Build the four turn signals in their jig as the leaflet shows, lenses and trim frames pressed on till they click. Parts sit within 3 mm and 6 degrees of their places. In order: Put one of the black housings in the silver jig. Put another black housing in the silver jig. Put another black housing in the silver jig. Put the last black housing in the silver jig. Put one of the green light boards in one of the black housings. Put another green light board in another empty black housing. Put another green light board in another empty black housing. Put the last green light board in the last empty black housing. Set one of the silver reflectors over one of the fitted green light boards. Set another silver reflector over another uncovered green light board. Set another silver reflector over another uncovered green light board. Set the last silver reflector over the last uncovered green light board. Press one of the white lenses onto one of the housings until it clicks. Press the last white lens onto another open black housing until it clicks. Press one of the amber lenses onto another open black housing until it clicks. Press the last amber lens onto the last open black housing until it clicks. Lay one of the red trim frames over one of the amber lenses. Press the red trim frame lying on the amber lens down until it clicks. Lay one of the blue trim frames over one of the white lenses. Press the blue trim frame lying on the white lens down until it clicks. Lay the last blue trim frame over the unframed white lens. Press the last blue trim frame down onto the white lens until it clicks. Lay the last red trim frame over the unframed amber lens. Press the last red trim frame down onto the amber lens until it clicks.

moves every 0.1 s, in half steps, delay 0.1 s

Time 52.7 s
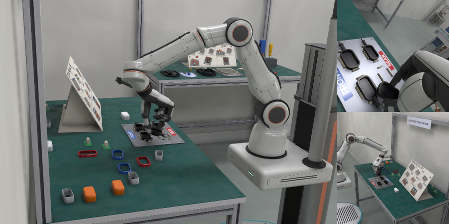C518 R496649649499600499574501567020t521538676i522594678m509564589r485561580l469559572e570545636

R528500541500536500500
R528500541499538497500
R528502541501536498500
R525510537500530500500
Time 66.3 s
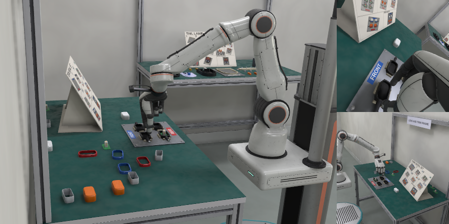C518 R484650652501600501472500596024t522535677i522599679m509561604r486557591l470554582e588537638

R403500444l500501502
R403500444499496502500
R408498447498496503500
R414498450498496503500
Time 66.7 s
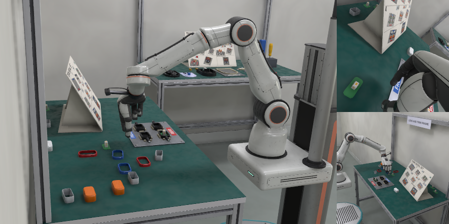C518 R463650639501600501469500595024t522535677i522599679m509561605r486557594l470555584e570545632

R434502463
R456506476499498502500
R479502488
hold
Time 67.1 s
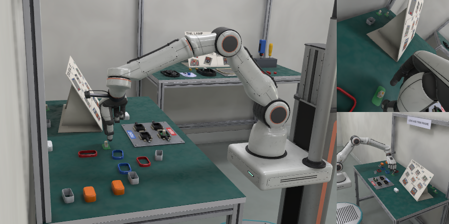C518 R448651630501600501467500594024t522535677i522599679m509561605r486557594l470556585e558554627

hold
R502498501
R502500501
R502510501
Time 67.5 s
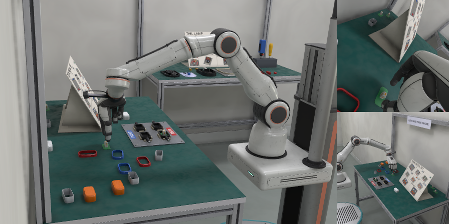C518 R447651630500600500467500594024t522535677i522599679m509561605r486557594l470556585e557555627

R503520504499502502500
R501534503
R502536501500502500500
R503526499
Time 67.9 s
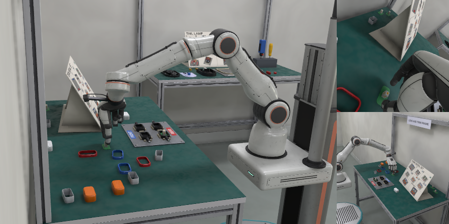C518 R447655630500600500468500595024t522535677i522599679m509561605r486557594l470556585e556556627

hold
hold
hold
hold
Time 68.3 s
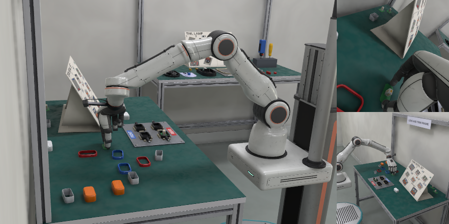C518 R447658630500600500468500595024t522535677i522599679m509561605r486557594l470556585e555557627

Rt500505500i500493500
hold
Rt500505500i500493500
Rt500504500i500493500
Rt499504500i500493500
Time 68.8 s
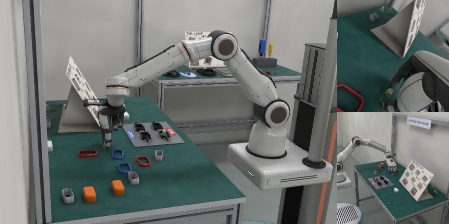C518 R447658630500600500468500595015t522540677i522591679m509561605r486557594l470556585e555557627

Rt499504500i500492499
Rt500504500i501493500
Rt500505500i501494500
Rt500505500i501494500
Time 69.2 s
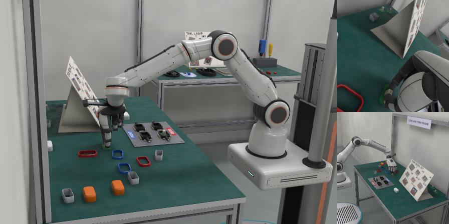C518 R447658630500600500468500595005t521545677i523582679m509561605r486557594l470556585e555557627

Rt500505500i501493500
Rt500503499i500495498
Rt501508497i501491496m500500496r500500497l501500497
Rt501513495i502488494m500499495r500500496l501501496
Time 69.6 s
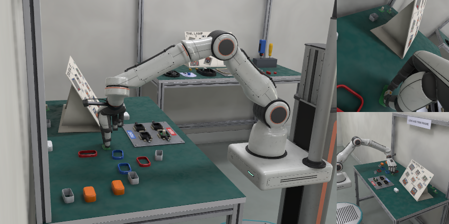C518 R447658630500600500468500595002t521547677i523578679m509561605r486557594l470556585e555557627

Rm500500495r500500496
R503488502t501513497i502487496m500500495r500500496l501501496
R503470504m500500495r500500496
R512456516t502512497m500500496r500501496l500501497
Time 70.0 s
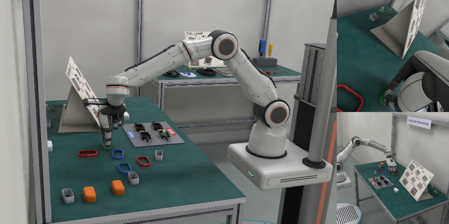C518 R448657630500600500468500595000t521548676i523578678m509562598r486557588l470557579e556556627

R529450534m500500496r500501496l500501497
R548456554m500500496r499501496l500501497
R560470568m500500496r499501496l500501497
R566488575m500501496r499501497l500501497
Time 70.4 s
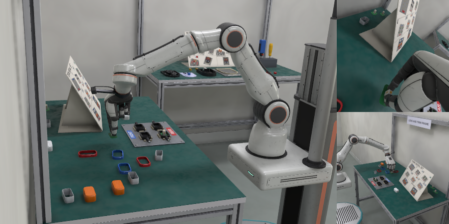C518 R455648639500600500468500595000t521548676i523578679m509562593r486558583l470558575e563550631

R567496576
R567498576500500500500m500502498r500502498
R567498576
R568498579
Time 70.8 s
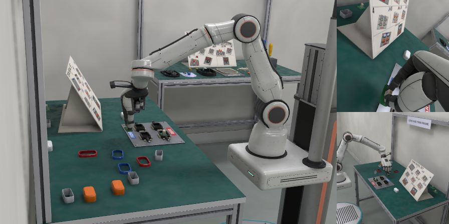C518 R469647655499600499468501595001t521548676i523578679m509564589r486560580l469559573e577541638

R568498579
R567496576
R567498576
R566500575
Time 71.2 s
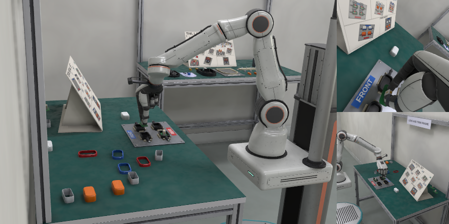C518 R483647673499600499468501595002t521548676i523578679m509564589r486560580l469559573e590536643

R561502571
R552508559500502500500
R534518537
R519520520
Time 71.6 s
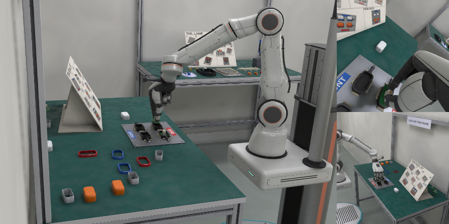C518 R495648687499600498468501595002t521548676i523578679m509564589r486560580l469559572e600534645

hold
hold
hold
hold
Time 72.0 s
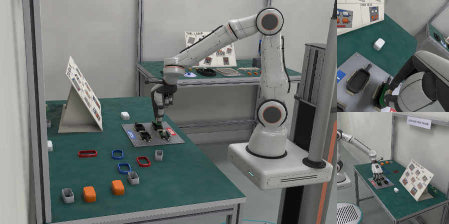C518 R497651688499600499468501595002t521548676i523578679m509564589r486560580l469559572e601534645

R498506503501506498500
R497512505499510497500
R497516505498508499500
R499516502
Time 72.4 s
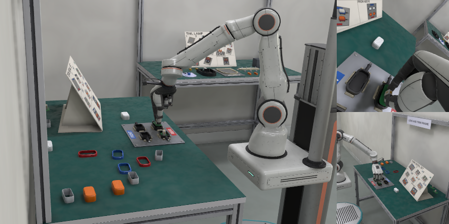C518 R496652689500600499473501596002t521548676i523578679m509564589r486560580l469559572e598535645

R500516500
R501516498
hold
hold
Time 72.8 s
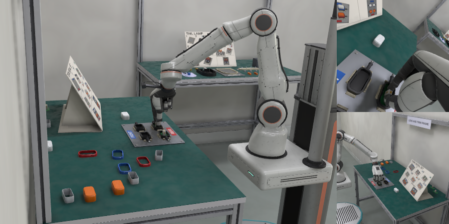C518 R496656689500600498473502596002t521548676i523578679m509564589r486560580l469559572e595535646

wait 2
R502500501t502509498i502490497
Rt501503499i501497499
Rt500499500i500501500
R500500500t500499500
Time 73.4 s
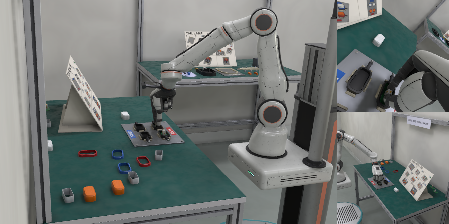C518 R496656689500600498473501596002t521548677i523579679m509564589r486560580l469559572e595535646

Rt500499500i499502500
Rt500498500i499502500
R500496500t500495500i499507500m500499502r500499502l500499502
R500490500t500490500i499514499m500501505r500496504l501497504
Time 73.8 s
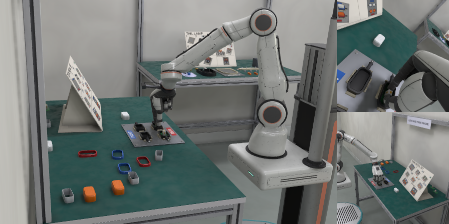C518 R496656689500600499473501596006t521546677i523581679m509564589r486560580l469559572e595535646

R503480499t500487500i499516499m500500507r500498508l501497507
R503474499t500492500m500496508r500499506
R500472500i499506500m500498509r500500504
R500474500t501501500m500499507r500500503l500500502
